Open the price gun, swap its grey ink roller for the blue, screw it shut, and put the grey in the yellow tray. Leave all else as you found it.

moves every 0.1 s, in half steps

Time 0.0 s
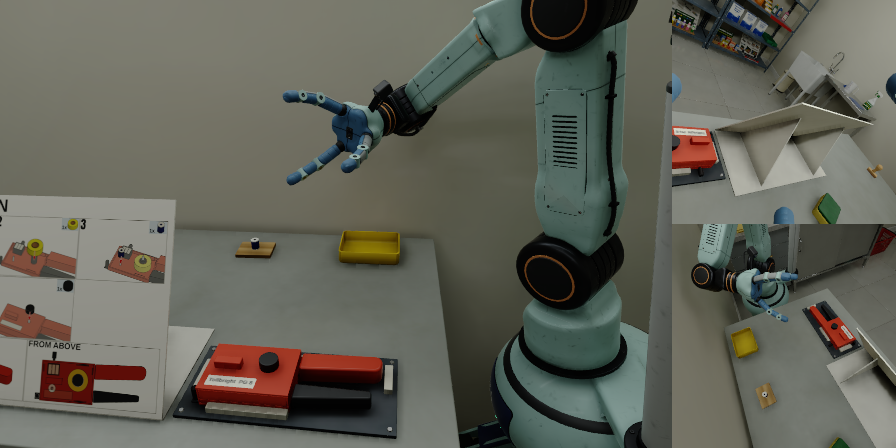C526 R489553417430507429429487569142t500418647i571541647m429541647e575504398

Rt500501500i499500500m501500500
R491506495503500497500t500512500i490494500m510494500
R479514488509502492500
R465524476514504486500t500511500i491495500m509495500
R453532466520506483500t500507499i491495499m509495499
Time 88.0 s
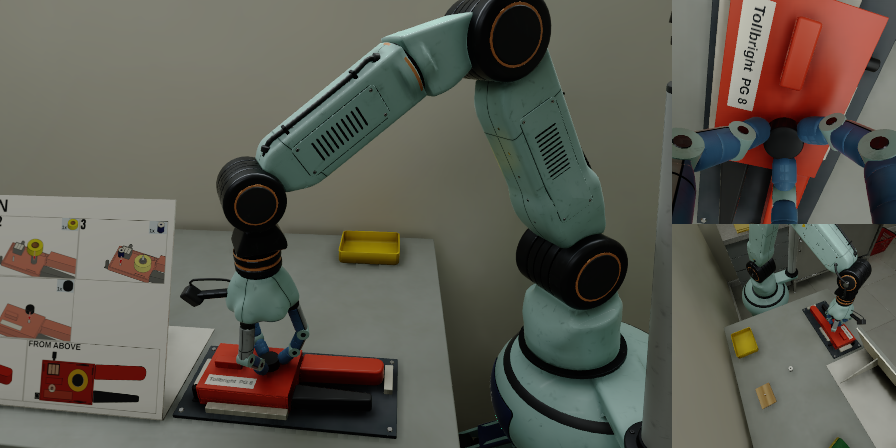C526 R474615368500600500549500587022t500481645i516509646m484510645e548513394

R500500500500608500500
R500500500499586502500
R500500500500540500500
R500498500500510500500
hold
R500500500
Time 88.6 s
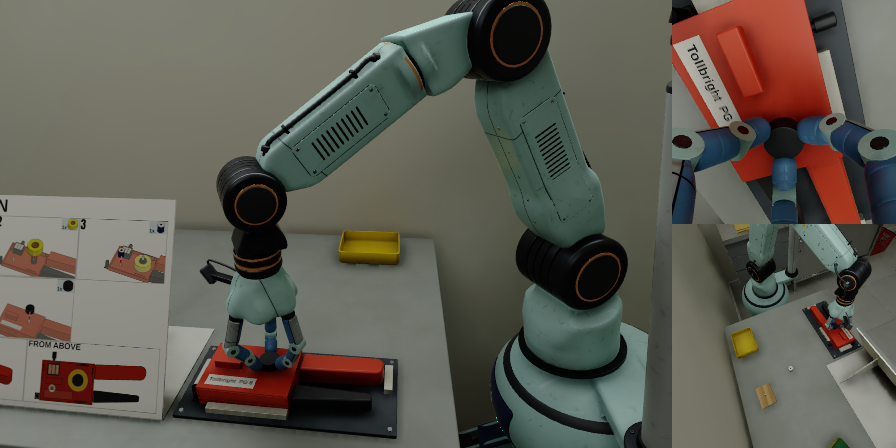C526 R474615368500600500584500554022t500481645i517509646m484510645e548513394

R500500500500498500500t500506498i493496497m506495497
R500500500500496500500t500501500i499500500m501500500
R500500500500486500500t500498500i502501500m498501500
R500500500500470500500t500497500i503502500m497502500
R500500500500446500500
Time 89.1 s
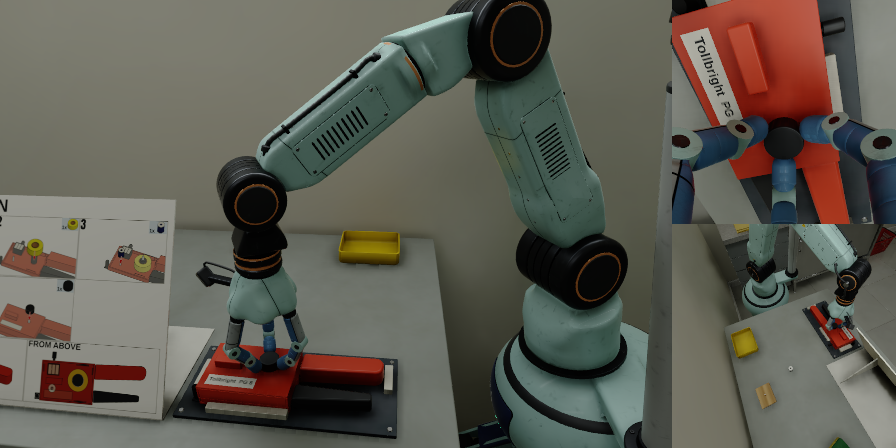C526 R474615368500600500580500561026t500479646i518511646m482510646e548513394

R500500500500418500500m499501500
R500500500500400500500t500499500i502501500m498501500
R500500500503394500500t500498500
R500500500503394500500t500498501m498501501
R500500500500394500500t500498501i501501501m498501501
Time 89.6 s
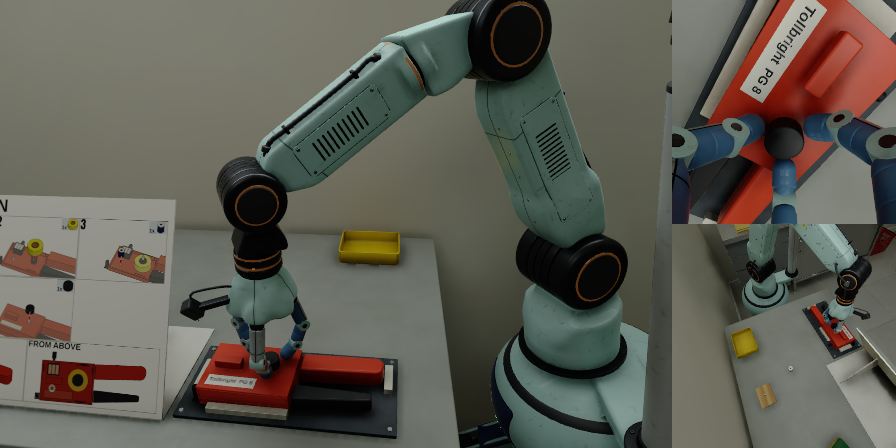C526 R474615368500600501498499600032t500476646i521512646m479512646e548513394

R500500500498394499500i501501501
R500500500500394500500
R500500500500394500500
R500500500501394498500
R500500500501394498500
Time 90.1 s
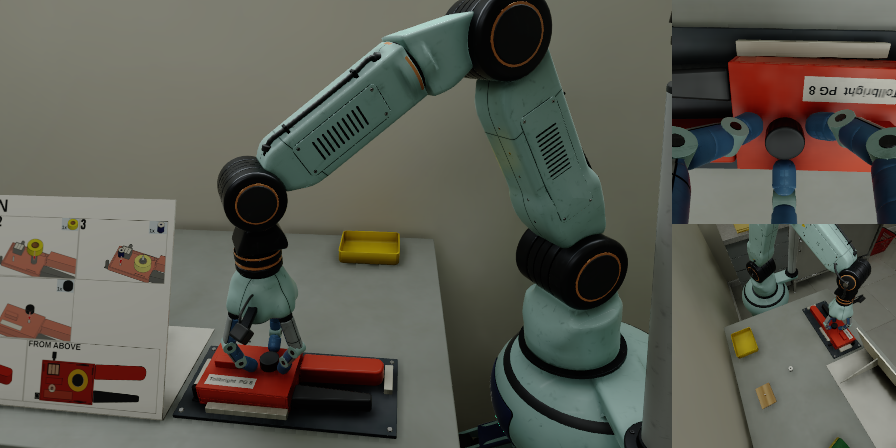C526 R474615368500600500414500551035t500475647i522513647m478513647e548513394

R500500500500394500500
R500500500500394500500
R500500500500394500500
R500500500500392500500
R500500500502392501500
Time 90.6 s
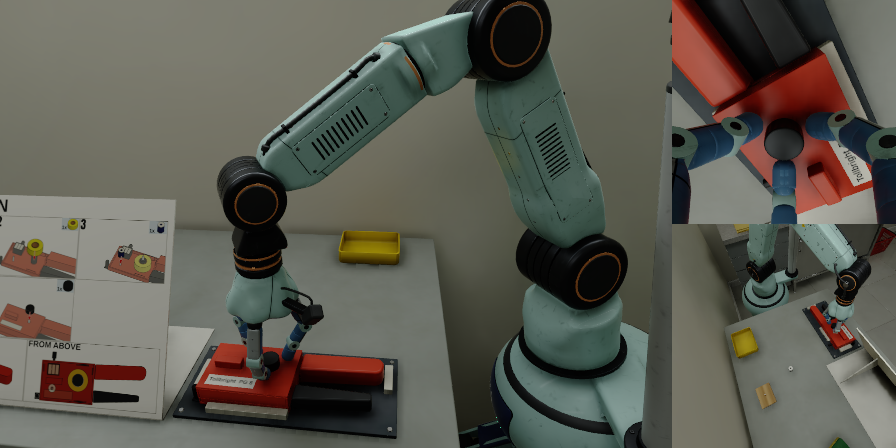C526 R474615368500600499411500454035t500475647i522513647m478513647e548513394

R500500500502394501500
R500500500501396498500
R500500500501396498500
R500500500500394500500
R500500500500394500500
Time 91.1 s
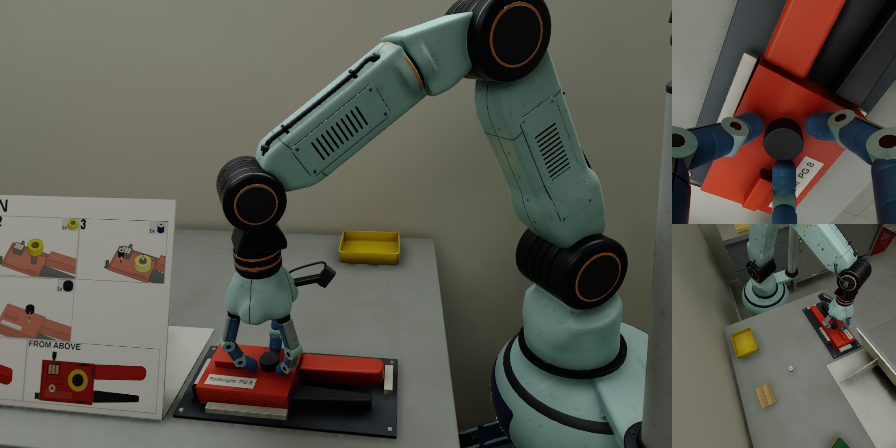C526 R474615368500600500491500400035t500475647i522513647m478513647e548513394

R500500500502394501500
R500500500502394501500
R500500500501394498500
R500500500501392498500
R500500500500392500500
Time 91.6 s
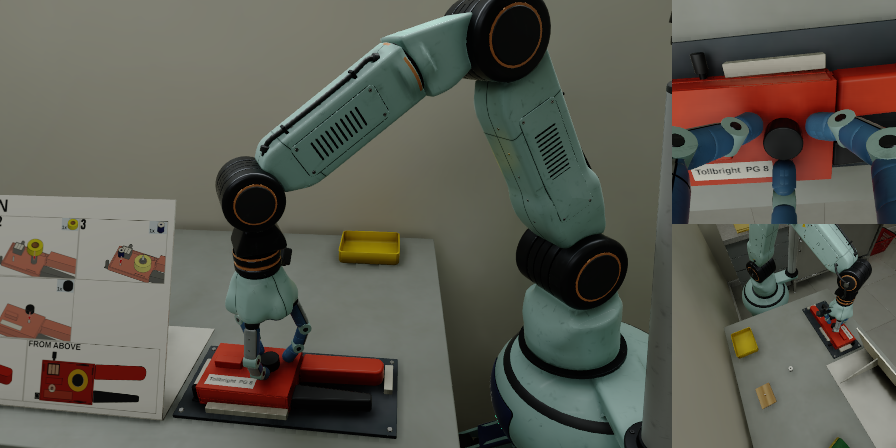C526 R474615368501600500580500439035t500475647i522513647m478513647e548513394

R500500500500394500500
R500500500502396501500
R500500500502418501500
R500500500500460500500
hold
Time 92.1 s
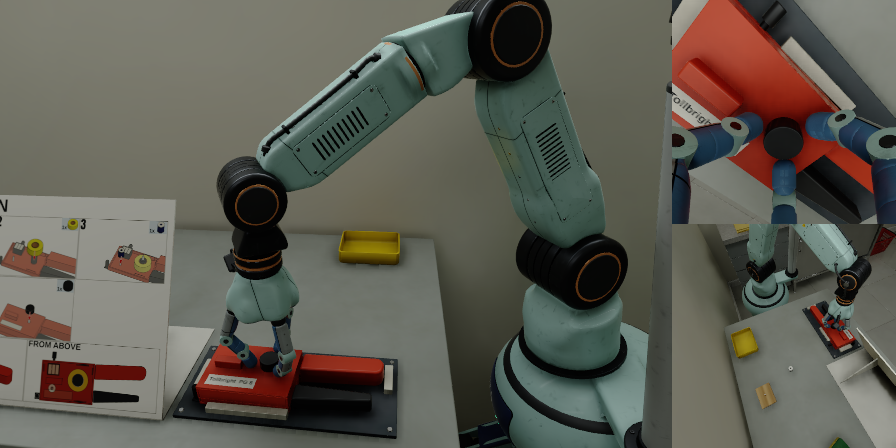C526 R474615368500600500599500513035t500475647i522513647m478513647e548513394

R500500500
hold
Rt500505500i495497500m504497500
hold
Rt500505500i495497500
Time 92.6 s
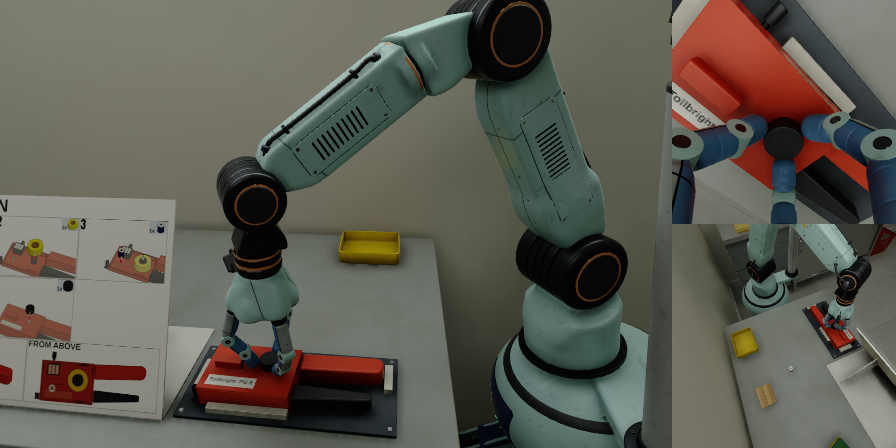C526 R474615368500600500599500513027t500478647i518511647m481511647e548513394

Rt500504500i496497500m504498500
Rt500504498i495497497m504498498
Rt500509496i489493494m510494495
Rt500513493i484490490m515491491
hold
R500498500500524500500m514493493
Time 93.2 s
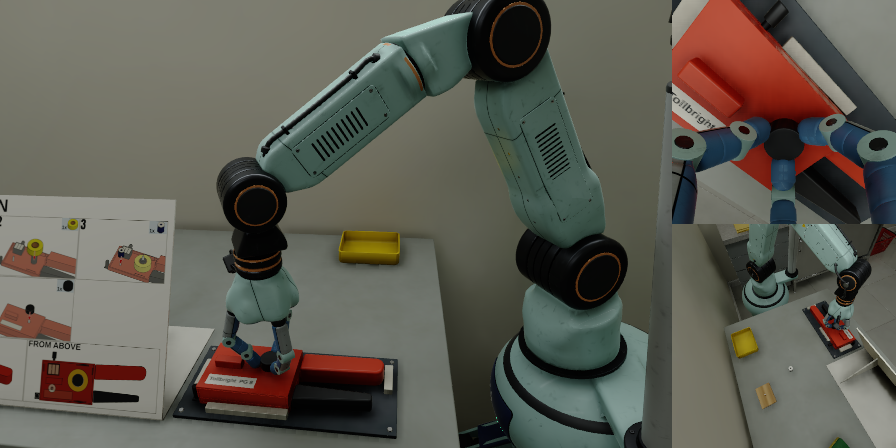C526 R474615368500600500599500510022t500481646i516510646m484509645e548513394

R500498500500564500500t500509496i488492493m511494494
R500500500500592500500t500507497i490493495m508495496
R500500500500600500500t500508497m509494496
R500498500500602500500t500510496i487492493m511493494
R500498500499602502500t500511495i486492492m512492493
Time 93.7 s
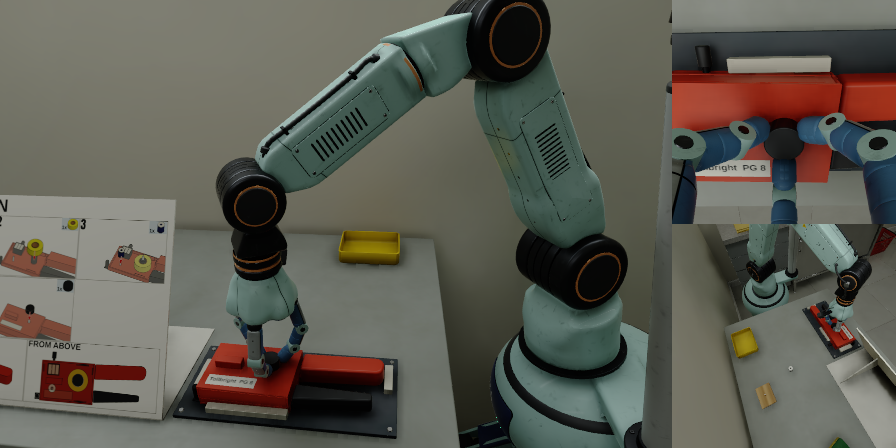C526 R474615368500600500572500430022t500480646i517509646m484510646e548513394

R500500500499604502500t500512495i485492492m513492493
R500500500498604499500
R500498500498604499500
R500498500500602500500
R500500500500602500500
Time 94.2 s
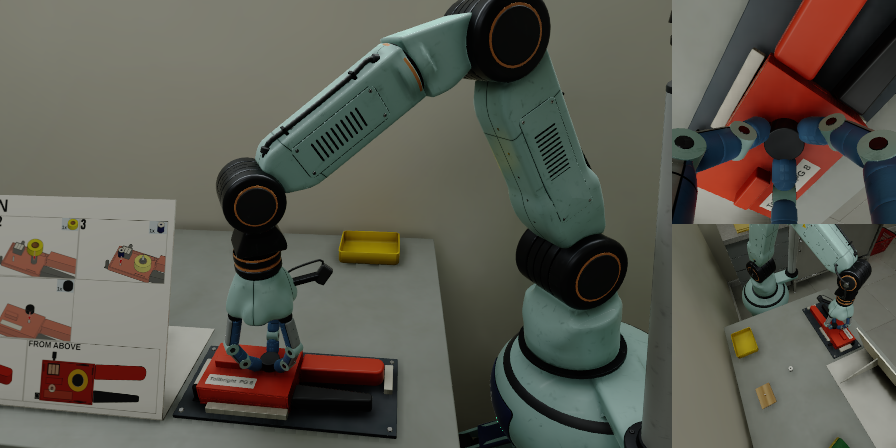C526 R474616368500600500482500402022t500481646i516510646m484510645e548513394

R500500500499602502500
R500498500499602502500
R500498500499602502500
R500500500498604499500
R500500500498604499500
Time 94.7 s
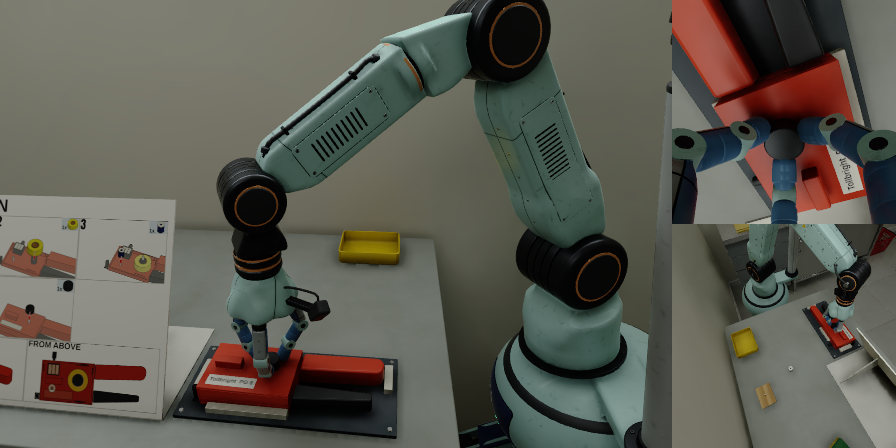C526 R474616368500600500408500460022t500481646i516510646m484510645e548513394

R500500500499602502500
R500498500499602502500
R500498500500604500500i485491492m512491493
R500500500500602500500
R500500500499604502500
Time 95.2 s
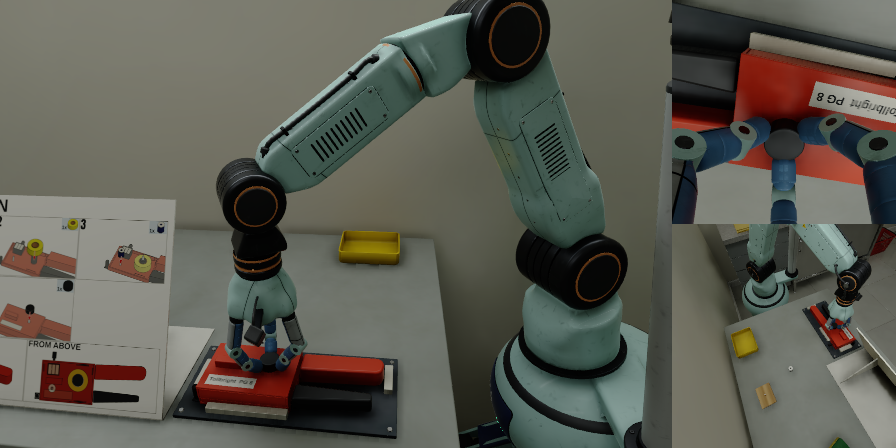C526 R474616368500600500415500553022t500481646i516510646m484509645e548513394

R500500500499602502500
R500500500500602500500
R500498500500604500500
R500498500500602500500
R500500500499602502500
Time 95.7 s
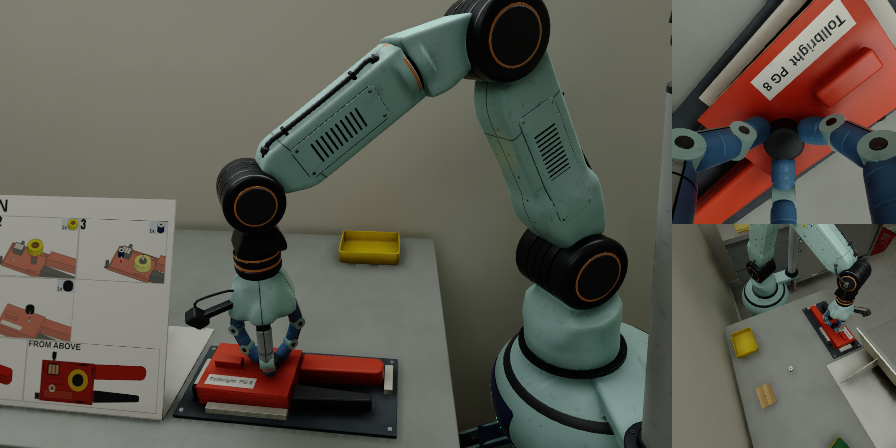C526 R474616368500600500496500600022t500481646i516510646m484509645e548513394

R500500500499602502500
R500498500500604500500
R500500500500604500500
R500500500500602500500
R500498500500580500500
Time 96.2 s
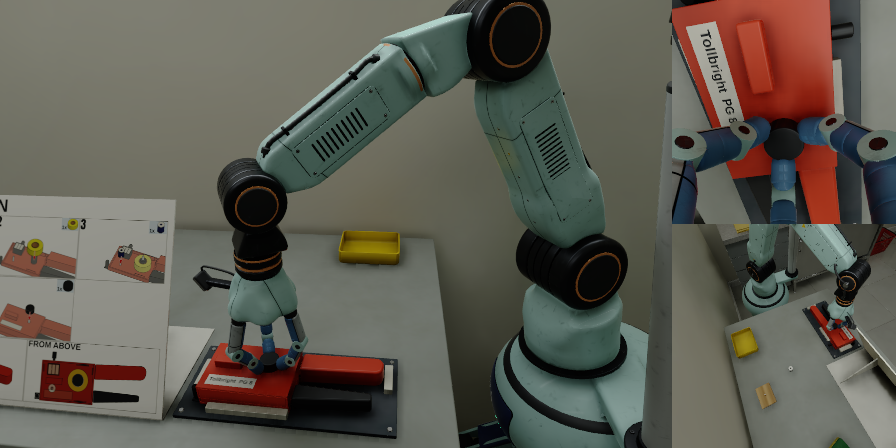C526 R474616368500600500579500561022t500481646i516510646m484509645e548513394

R500500500500538500500
hold
Rt500510496i488492494m510493495
hold
R500498500500498500500t500505498i494496497m505497498
R500500500500496500500t500501500i499500500m501500500
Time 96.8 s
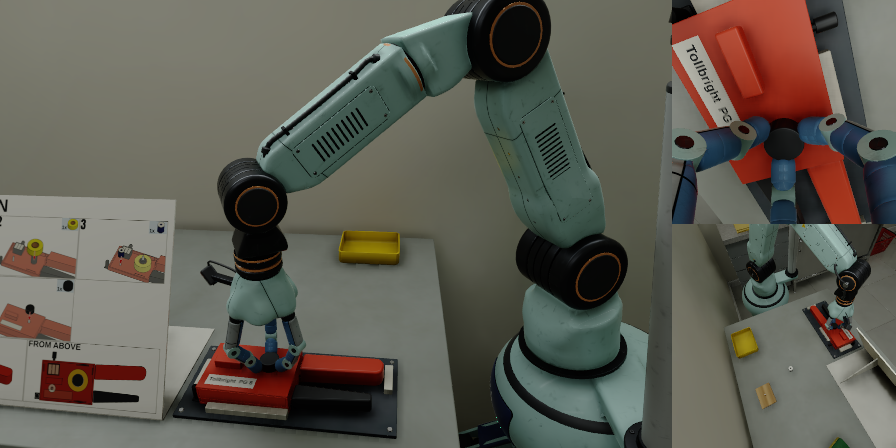C526 R474616368500600500584500554023t500480646i516510646m483509646e548513394

R500500500501484498500t500498500i502501500m498501500
R500500500501470498500t500496500i503502500m497502500
R500500500500446500500i503501499m497502499
R500500500500418500500i502501500
R500500500500400500500t500499500i502501500m499501500
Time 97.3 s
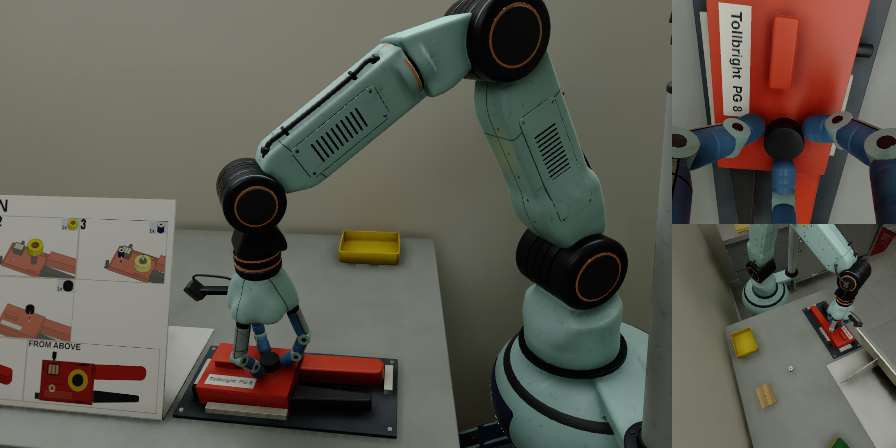C526 R474616368500600500546500589030t500476646i520512646m480511645e548513394

R500500500500396500500t500499500i502501501m499501501
R500500500500396500500t500498500m499501501
R500500500500394500500i502500500m499501501
R500500500500394500500
R500498500500392500500i501500500m499501500
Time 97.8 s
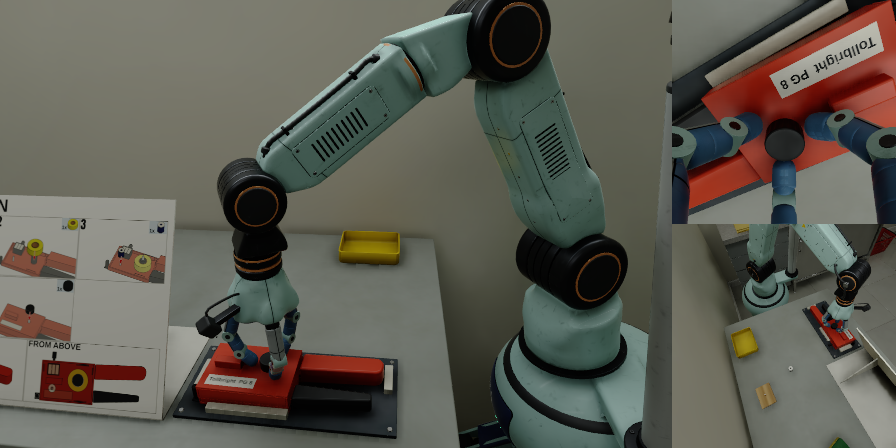C526 R474616368500600500450500587034t500474646i522512646m479512646e548513394

R500500500502392501500
R500500500502394501500
R500500500501394498500
R500500500501394498500
R500500500500394500500
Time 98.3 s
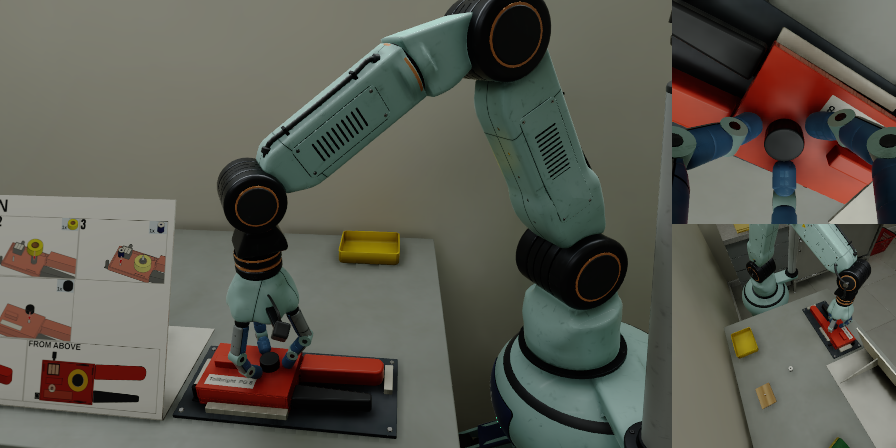C526 R474616368500600500400500504035t500474646i522513647m478513646e548513394

R500500500500394500500
R500500500501394498500
R500500500501396498500
R500500500500394500500
R500500500500392500500
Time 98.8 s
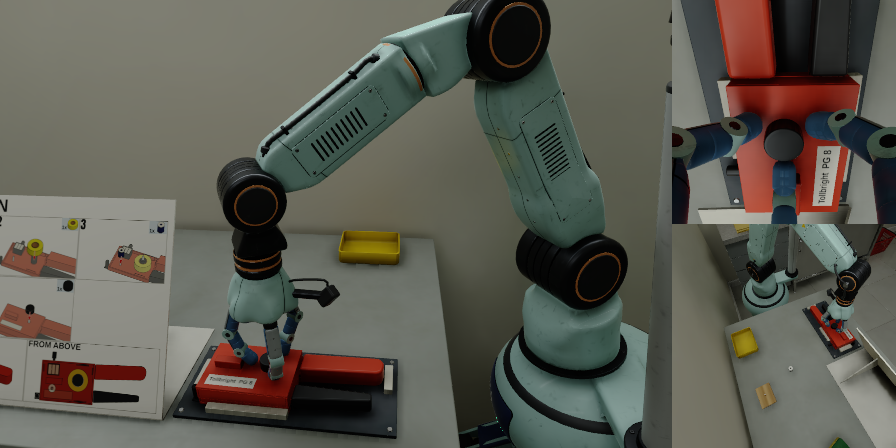C526 R474616368500600499444500417035t500474646i522513647m478513646e548513394

R500498500502394501500
R500500500502396501500
R500500500501394498500
R500500500501392498500
R500500500500396500500
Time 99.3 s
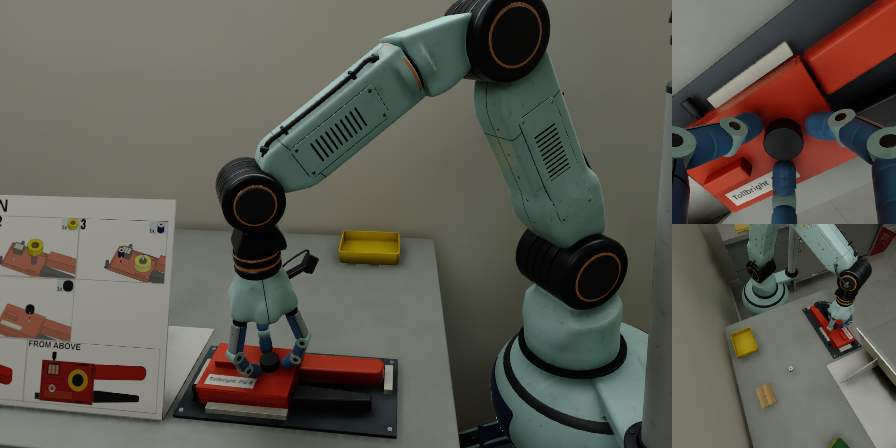C526 R474615368500600500531500405035t500474646i522513647m478513646e548513394

R500500500500394500500
R500500500500392500500
R500500500502394501500
R500498500502394501500
R500498500500392500500
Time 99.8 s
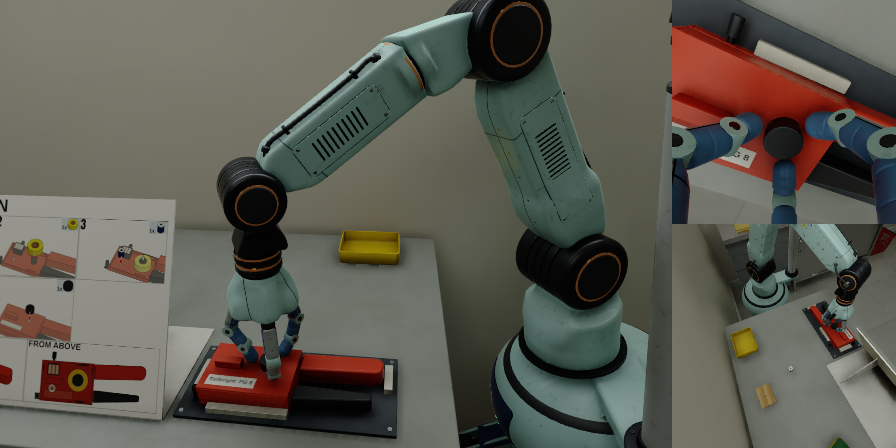C526 R474615368500600500599500486035t500474646i522513647m478513646e548513394

R500500500500418500500
R500500500500462500500
R500500500
hold
hold
Rt500505500i496498500m503498500
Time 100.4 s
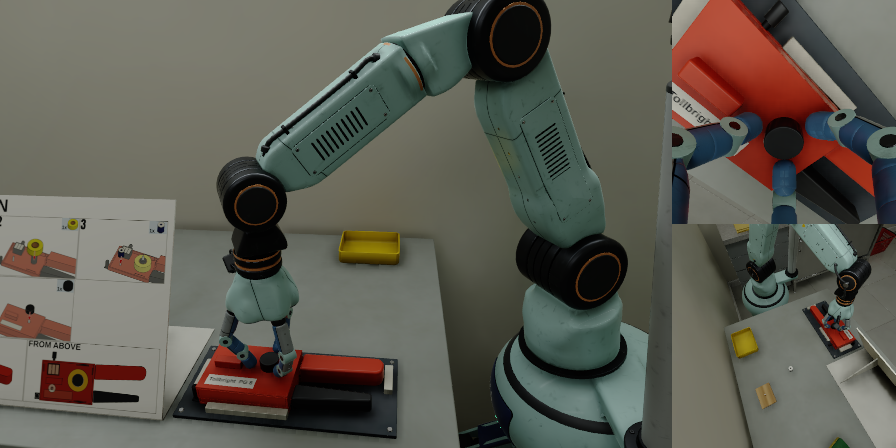C526 R474615368500600500599500513035t500474646i522513647m478513646e548513394

hold
Ri496498500m503498500
Rt500505500i496497500m503498500
Rt500499500i496498500m503498500
Rt500499500i499500500m503498500
Rt500502499i498499499m501500500
Rt500510497i490494495m508495496
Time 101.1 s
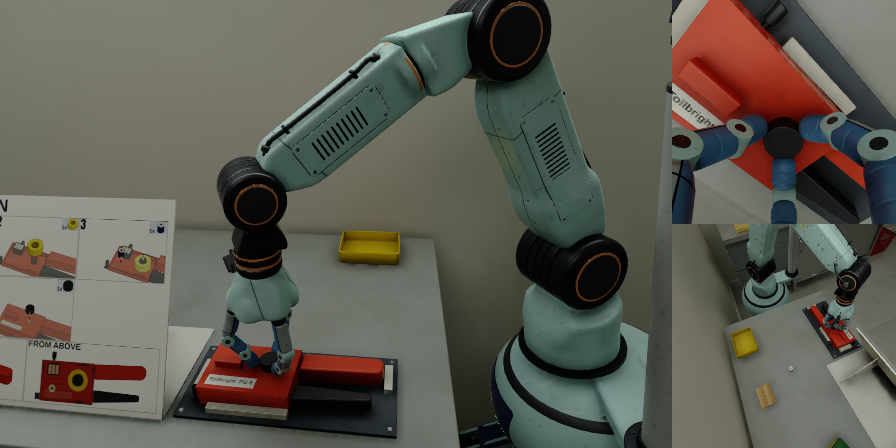C526 R474615368500600500599500513026t500479647i518510647m482510647e548513394

Rt500515494i482490491m515491492
Ri483491491
R501500498500524500500
R501500498500566500500i485491492
R500502500500594500500
R500502500500604500500t500514493i482491490m515491491
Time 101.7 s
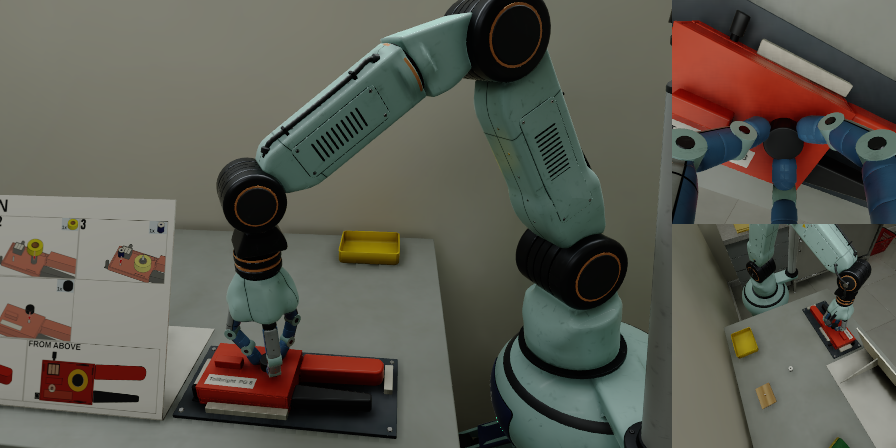C526 R474616368500600500596500471022t500481646i517509646m484510646e548513394

R500500500500606500500t500516493i480490489m517490490
R500500500499604502500t500517492i478489487m519489488
R500500500499604502500
R500500500498606499500
R500500500498604499500
